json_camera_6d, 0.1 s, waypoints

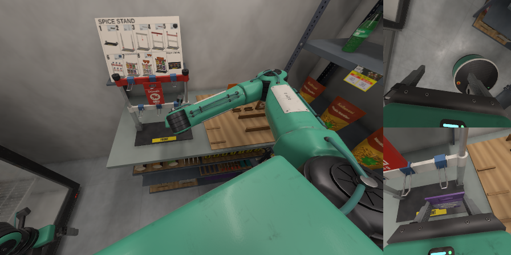R -69 -35 657, -11 -6 99, 99 -10 10, 75. L -521 441 494, 0 66 75, 90 -32 29, 110. Base. Head -26 49. Camera 1486, 0 -66 -75
{"right": {"position": [-0.069, -0.035, 0.657], "rotation": [-0.097, -0.992, -0.075, 0.989, -0.104, 0.102], "gripper": 0.075}, "left": {"position": [-0.521, 0.441, 0.494], "rotation": [-0.433, -0.678, 0.594, 0.901, -0.325, 0.287], "gripper": 0.110}, "base": [0.000, 0.000, 0.000], "head": [-0.447, 0.850]}

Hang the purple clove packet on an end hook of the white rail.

{"right": {"position": [-0.071, -0.049, 0.669], "rotation": [-0.100, -0.992, -0.076, 0.989, -0.108, 0.101], "gripper": 0.072}, "left": {"position": [-0.521, 0.441, 0.494], "rotation": [-0.433, -0.679, 0.593, 0.901, -0.324, 0.287], "gripper": 0.110}, "base": [0.000, 0.001, 0.000], "head": [-0.445, 0.852]}
